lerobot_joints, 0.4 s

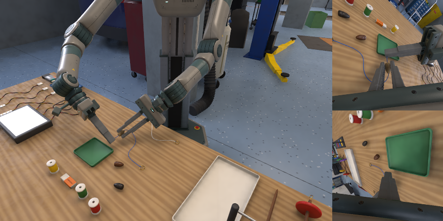R joints 42 38 -49 61 -84 52 45, 746 -277 43, 36 61 -71, -63 -40 -66, 0. L joints 39 -12 -33 46 -120 47 -3, 710 -239 48, 25 -79 -56, -36 -61 71, 17. Torso joints 895. Camera 1314 -65 575, -82 0 -57, -1 100 0
{"right_j1.pos": 42.4, "right_j2.pos": 37.6, "right_j3.pos": -48.7, "right_j4.pos": 60.9, "right_j5.pos": -84.5, "right_j6.pos": 52.0, "right_j7.pos": 45.4, "right_grip.pos": 0, "left_j1.pos": 39.1, "left_j2.pos": -11.5, "left_j3.pos": -33.2, "left_j4.pos": 46.3, "left_j5.pos": -120.3, "left_j6.pos": 47.3, "left_j7.pos": -3.4, "left_grip.pos": 13, "t1.pos": 894.8}

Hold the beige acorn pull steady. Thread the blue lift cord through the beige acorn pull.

{"right_j1.pos": 42.6, "right_j2.pos": 37.4, "right_j3.pos": -48.7, "right_j4.pos": 60.4, "right_j5.pos": -84.3, "right_j6.pos": 52.2, "right_j7.pos": 45.1, "right_grip.pos": 12, "left_j1.pos": 39.1, "left_j2.pos": -11.5, "left_j3.pos": -33.2, "left_j4.pos": 46.3, "left_j5.pos": -120.3, "left_j6.pos": 47.3, "left_j7.pos": -3.4, "left_grip.pos": 0, "t1.pos": 894.8}
